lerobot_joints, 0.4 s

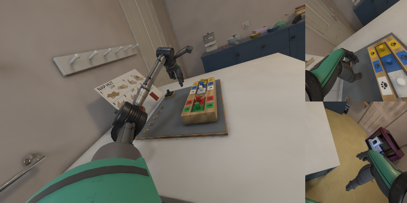R joints 144 27 -63 101 -92 114 -109, 475 -43 259, 0 0 -100, 100 0 0, 96, tips 15 -12 123, 21 106 124, 4 106 125, -13 107 122, -28 104 102. L joints 111 78 -55 62 48 -81 32, 550 735 104, 5 11 -99, -53 -84 -12, 36, tips 15 -21 125, 23 -72 126, 7 -72 126, -10 -41 65, -21 -40 59. Torso joints 61. Base. Head 72 11. Camera 217 89 291, 20 93 -30, 87 -31 -38
{"right_j1.pos": 143.8, "right_j2.pos": 27.4, "right_j3.pos": -63.2, "right_j4.pos": 100.6, "right_j5.pos": -91.9, "right_j6.pos": 114.3, "right_j7.pos": -108.7, "right_grip.pos": 100, "right_thumb_x.pos": 14.9, "right_thumb_y.pos": -12.0, "right_thumb_z.pos": 123.1, "right_index_x.pos": 21.1, "right_index_y.pos": 105.6, "right_index_z.pos": 124.2, "right_middle_x.pos": 3.9, "right_middle_y.pos": 106.3, "right_middle_z.pos": 125.3, "right_ring_x.pos": -12.5, "right_ring_y.pos": 106.7, "right_ring_z.pos": 121.6, "right_little_x.pos": -28.2, "right_little_y.pos": 104.4, "right_little_z.pos": 102.2, "left_j1.pos": 111.2, "left_j2.pos": 78.3, "left_j3.pos": -54.7, "left_j4.pos": 61.6, "left_j5.pos": 47.6, "left_j6.pos": -81.5, "left_j7.pos": 31.5, "left_grip.pos": 38, "left_thumb_x.pos": 14.8, "left_thumb_y.pos": -20.8, "left_thumb_z.pos": 124.8, "left_index_x.pos": 23.4, "left_index_y.pos": -71.9, "left_index_z.pos": 125.6, "left_middle_x.pos": 6.7, "left_middle_y.pos": -72.2, "left_middle_z.pos": 125.7, "left_ring_x.pos": -9.8, "left_ring_y.pos": -41.0, "left_ring_z.pos": 65.3, "left_little_x.pos": -21.3, "left_little_y.pos": -39.7, "left_little_z.pos": 58.6, "t1.pos": 61.4, "forward.pos": 0.0, "left.pos": 0.0, "turn_left.pos": 0.0, "pan.pos": 72.1, "tilt.pos": 11.4}

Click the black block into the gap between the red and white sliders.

{"right_j1.pos": 143.8, "right_j2.pos": 27.4, "right_j3.pos": -63.2, "right_j4.pos": 100.5, "right_j5.pos": -91.9, "right_j6.pos": 114.3, "right_j7.pos": -108.7, "right_grip.pos": 100, "right_thumb_x.pos": 14.9, "right_thumb_y.pos": -12.0, "right_thumb_z.pos": 123.1, "right_index_x.pos": 21.1, "right_index_y.pos": 105.6, "right_index_z.pos": 124.2, "right_middle_x.pos": 3.9, "right_middle_y.pos": 106.3, "right_middle_z.pos": 125.3, "right_ring_x.pos": -12.6, "right_ring_y.pos": 106.7, "right_ring_z.pos": 121.6, "right_little_x.pos": -28.2, "right_little_y.pos": 104.3, "right_little_z.pos": 102.2, "left_j1.pos": 110.8, "left_j2.pos": 78.2, "left_j3.pos": -52.4, "left_j4.pos": 47.6, "left_j5.pos": 42.7, "left_j6.pos": -66.7, "left_j7.pos": 24.7, "left_grip.pos": 38, "left_thumb_x.pos": 14.8, "left_thumb_y.pos": -20.9, "left_thumb_z.pos": 124.8, "left_index_x.pos": 23.3, "left_index_y.pos": -71.9, "left_index_z.pos": 125.6, "left_middle_x.pos": 6.7, "left_middle_y.pos": -72.3, "left_middle_z.pos": 125.6, "left_ring_x.pos": -9.8, "left_ring_y.pos": -40.2, "left_ring_z.pos": 65.5, "left_little_x.pos": -21.3, "left_little_y.pos": -38.7, "left_little_z.pos": 59.6, "t1.pos": 61.4, "forward.pos": 0.0, "left.pos": 0.0, "turn_left.pos": 0.0, "pan.pos": 72.1, "tilt.pos": 11.4}
